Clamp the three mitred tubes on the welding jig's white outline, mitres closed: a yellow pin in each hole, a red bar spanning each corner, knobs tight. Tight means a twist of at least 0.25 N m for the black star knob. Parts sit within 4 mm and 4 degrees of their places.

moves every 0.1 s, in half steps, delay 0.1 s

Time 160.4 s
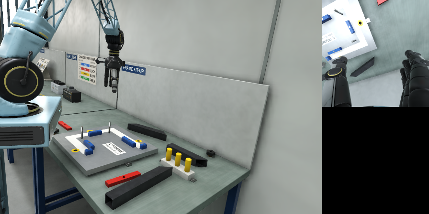C513 R434549562500600500468500595152t500408676i530590678m500590678r470590678e415415467

hold
R500498500
R500490500e500490500
R500480500e500480500
R500468500e500468500
R501462498e500462500
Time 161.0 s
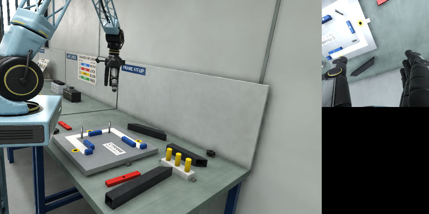C513 R433547562500600500468500595152t500408676i530590678m500590678r470590678e415413467

R501452498e499456497
R501444498e498454495
R500448500e497454496
R500456500e500456500
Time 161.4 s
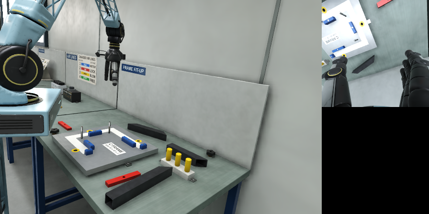C513 R434538562500600500468500595152t500408676i530590678m500590678r470590678e415405467

R500460500e501456503
R500452500e500454500
R500454500e500454500
R500454500e500456500
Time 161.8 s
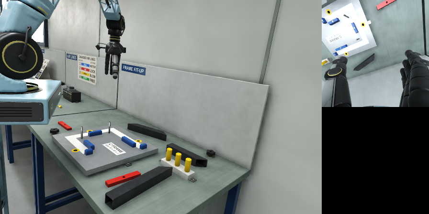C513 R434529562500600500468500595152t500408676i530590678m500590678r470590678e415396467

R501458498e500456500
R501454498e500456500
R499456497e500456500
R500454500e500456500
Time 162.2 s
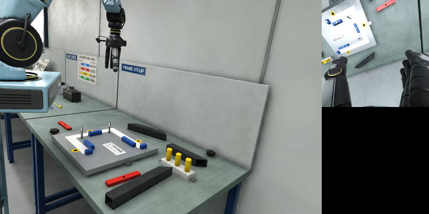C513 R434519562500600500468500595152t500408676i530590678m500590678r470590678e414387467

R500458500e502456501
R500456500e500456500
R498458499e500458500
R500456500e500458500
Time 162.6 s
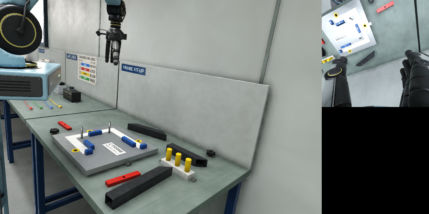C513 R434511562500600500468500595152t500408676i530590678m500590678r470590678e415378467

R500456500e500456500
R501456498e500456500
R501456498e500456500
R500456500e500456500
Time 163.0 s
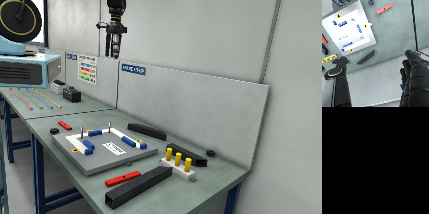C513 R434502562500600500468500595152t500408676i530590678m500590678r470590678e414369467

R500456500e500456500
R500458500e502458501
R501460498e502458501
R500464500e501458503
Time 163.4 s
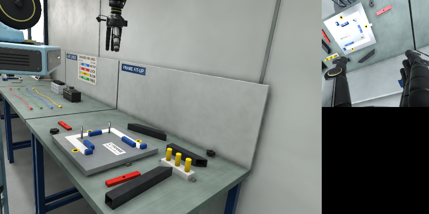C513 R434493562500600500468500595152t500408676i530590678m500590678r470590678e415360467

R500472500e502462505
R500482500e503474504
R501492498
hold
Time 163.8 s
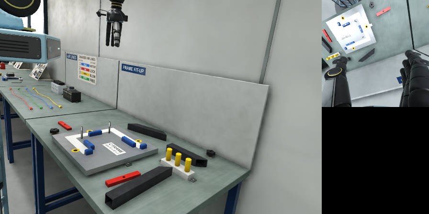C513 R434487562500600500468500595152t500408676i530590678m500590678r470590678e415353468

hold
hold
hold
R515512490506504501500t500501500i500499500m500499500r500499500
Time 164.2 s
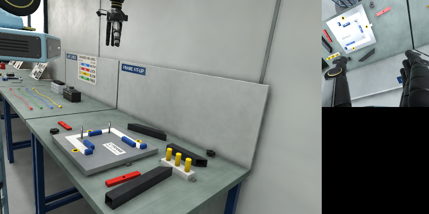C513 R434487562500600500468500595152t500408676i530590678m500590678r470590678e415353467

R530528478512510504500t500505500i500495500m500495500r500495500
R553548460510516503500t500508500i500492500m500492500r500492500
R569564451504520502500t500510500i500490500m500490500r500490500
R579576447500522500500t500510499i500490499m500490499r500490499
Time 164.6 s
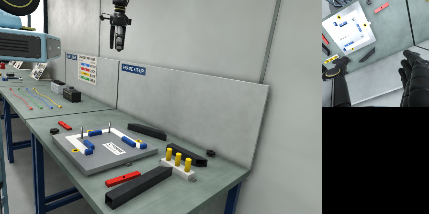C513 R441494556499600506476494597146t500414677i530583679m500583679r470583679e417353465

R582580444500524500500t500509499i500490499m500490499r500489499
R586580442501526498500t500507500i500489500m500489500r500489500
R585582439500526500500t500506500i500489500m500489500r500490500
R583580443500524500500t500506500i500489500m500489500r500489500
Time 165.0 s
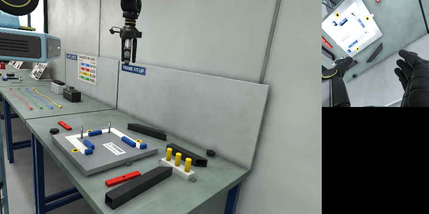C513 R458510545500600506493494600123t500424676i530570678m500570678r470570678e426356467

R585582443501524498500t500507500i500489500m500489500r500489500
R583580442501526498500t500508499i500489500m500489500r500489500
R583580442501526498500t500509499i500488500m500488500r500489500
R585582443501526498500t500509499i500488500m500488500r500488500
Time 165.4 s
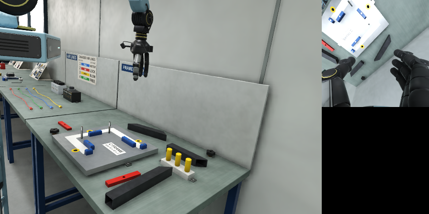C513 R474527533500600506511494599101t500432676i530557678m500557678r470557678e438363470

R585582443501524498500t500510500i500488500m500488500r500488500
R585582443501524498500t500510500i500488500m500488500r500488500
R584580441501524498500t500511500i500495500m500495500r500495500
R583582442500526500500t500511500i500495500m500495500r500495500
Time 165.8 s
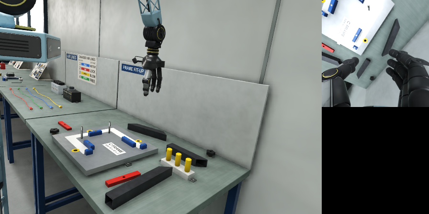C513 R492544522501600506528494596077t500442676i530543678m500543678r470543678e452373472

R582582444500526500500t500511500
R583584442499524497500t500511500
R583582442499524497500t500503500i500497500m500497500r500498500
R582582444501524498500t500511498i500493499m500493499r500493499
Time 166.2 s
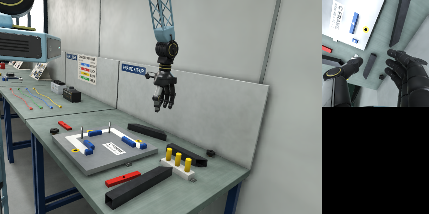C513 R509561510502600505544495590062t500454676i530540678m500540678r470540678e467386472

R583584442501524498500t500502500i500499500m500499500r500499500
R583584442501524498500t500504500i500499500m500499500r500498500
R581584446501524498500t500499501i500504501m500504501r500503501
R577582450501524498500i500503500m500503500r500502500
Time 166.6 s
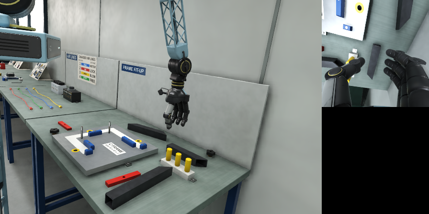C513 R525578498503600505559495580055t500459675i530537678m500537678r470537678e481402469

R569576451501522498500
R554560463501516498500i500501500m500501500
R535544478501510498500
R516522491
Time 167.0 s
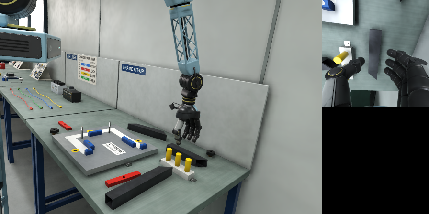C513 R538593490503600504569495572058t500458676i530540678m500540678r470539678e492418464

hold
hold
hold
hold
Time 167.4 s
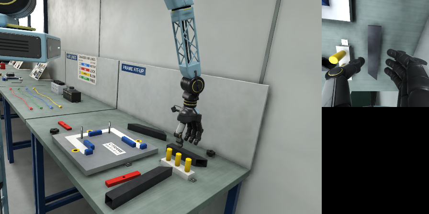C513 R539594489504600504570494571059t500458676i530540678m500540678r470539678e493420463

hold
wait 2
R499516497
R500532496
R500546496
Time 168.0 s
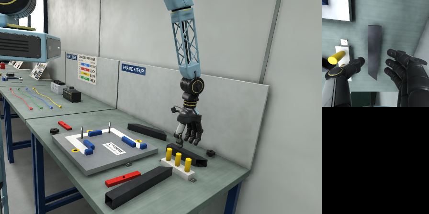C513 R539596488504600504570494571059t500458676i530540678m500540678r470539678e494421463

R499546497
R498538499
R498528499
R500514500
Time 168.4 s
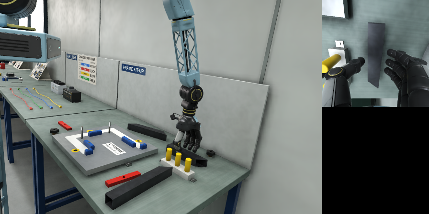C513 R539605488504600504570494571059t500458676i530540678m500540678r470539678e496429464

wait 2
R500500500
hold
Rt500504500i500496500m500496500r500497500
Rt500507500i500493500m500493500r500493500
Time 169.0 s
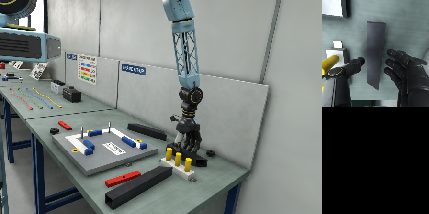C513 R539606488504600504570494571058t500458676i530540678m500540678r470539678e496430464

Rt500510500i500490500m500490500r500490500
Rt500512500i500489500m500489500r500489500
Rt500503500i500498500m500498500r500499500
Rt500510497i500496499m500496499r500496499
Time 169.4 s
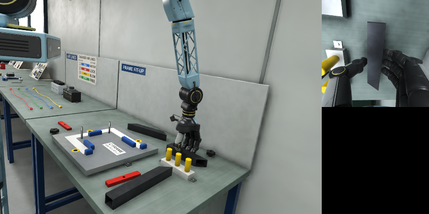C513 R539606488504600504570494571039t500467676i530529678m500529678r470529678e496430464

Rt500519493i500492497m500492497r500493497
Rt500527489i500487496m500487496r500488496
Rt500524491
Rt500525491i500486497m500486497r500486497
Ri500486496m500486496
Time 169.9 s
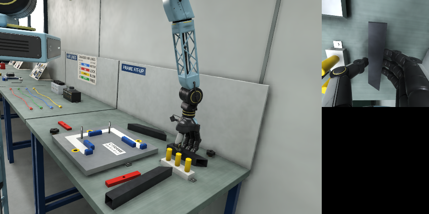C513 R539606488504600505570494571034t500470675i530528677m500527677r470527677e496431464

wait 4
R500496500
hold
hold
R500494500
R500484500e497486505
R498470499e497470505
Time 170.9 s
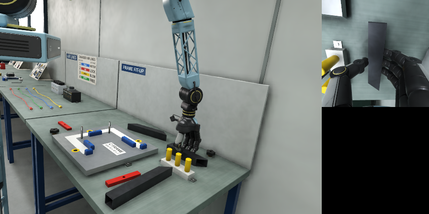C513 R540606488504600504570494571034t500470675i530528677m500528677r470527678e496430464

R500454500e499454502
R499440497e496442498
R501436498e495440497
R498446499e496448498
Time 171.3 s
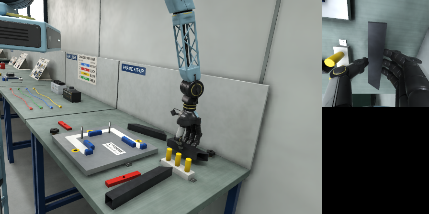C513 R540597488504600505570494571034t500470675i530528677m500528677r470527678e496423465

R498454499e498454499
R500458500e500458500
R500454500e500456500
R500452500e500454500
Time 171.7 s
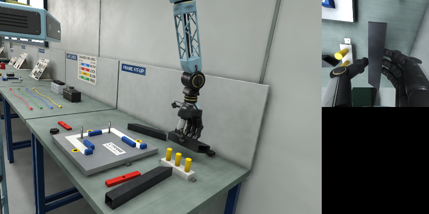C513 R539589488504600504570494571034t500470675i530528677m500528677r470527678e496413465

R500450500e500452500
R500448500e498450499
R498452499e498454499
R498456499e498458499
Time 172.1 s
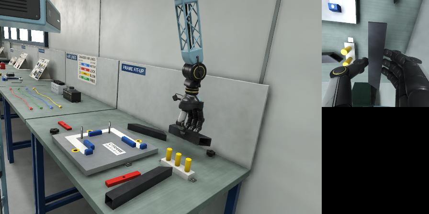C513 R539580488504600504570494571034t500470675i530528677m500528677r470527678e496404465

R498460499e500462500
R500462500e502462501
R501470498e504470502
Re504488502
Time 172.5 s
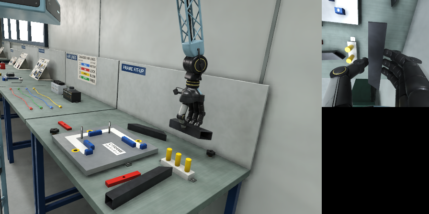C513 R539571488504600504570494571034t500470675i530528677m500528677r470527678e496397465

hold
hold
hold
hold
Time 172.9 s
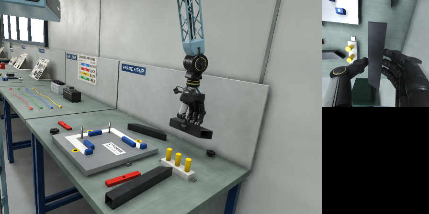C513 R540571488504600504570494571034t500470675i530528677m500528677r470527678e496395465

hold
R476492498500484500500
R448486499500464500500
R409482496500440500500
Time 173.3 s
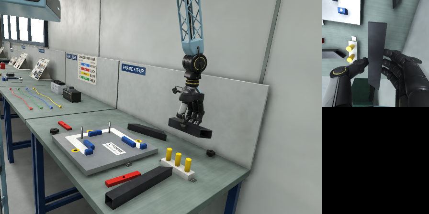C513 R537571488503600505565494576034t500470675i530528677m500528677r470527678e496395465

R386478496500422500500
R367480494500410500500
R363478497500406500500
R361482496499404502500
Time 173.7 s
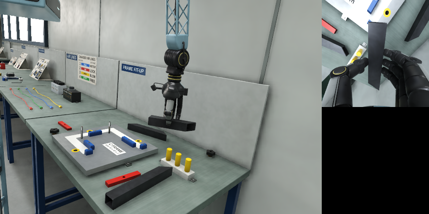C513 R514567488501600506515494599034t500470675i530528677m500528677r470527678e493387465

R361482496499404502500
R361486496499404502500
R361488496499404502500
R364492495499406502500e425494605
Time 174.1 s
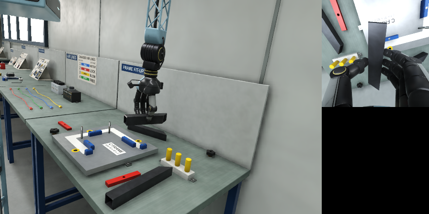C513 R486565487498600506449494586034t500470675i530528677m500528677r470527678e485381476

R364494495497408501500e422502603
R368496497498408499500r500486495e420508598
R362498494498404499500e408516603
R354504492499400502500e395528611
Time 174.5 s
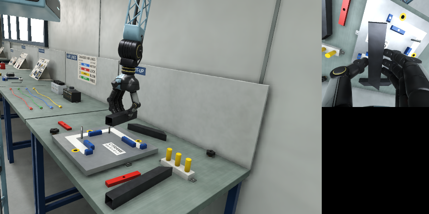C513 R460565487495600503409494540034t500470675i530528677m500528677r470527678e471380496

R357508496497404501500e391536605
R368518497500408500500e391546598
R371528494499408502500e384560594
R383542494499418502500e379576589
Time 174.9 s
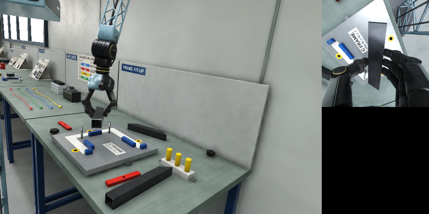C513 R431568486495600499404495473034t500470675i530528677m500527677r470527677e449387518

R402554497498432499500e377580581
R427560497498450499500e388582565
R458556498500470500500
R482542499502486501500
